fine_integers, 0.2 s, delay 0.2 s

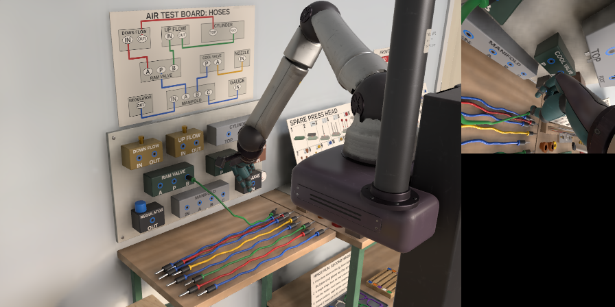R 580 -130 992, -7 -30 -95, 97 -22 0, 11, tips 15 29 124, 15 65 126, 7 44 74, -10 41 66, -21 39 59. Base. Camera -405 790 1604, 71 -61 -35, -66 -75 0
57955,-12978,99158,22860,18225,-3580,1068,1469,2870,12409,1539,6495,12563,659,4381,7432,-986,4052,6610,-2149,3928,5940,0,0,0

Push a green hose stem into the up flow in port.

57519,-16708,95754,18314,19942,-4911,1046,1486,2877,12411,1524,6557,12556,655,4387,7447,-988,4055,6626,-2150,3859,5884,19,7,2
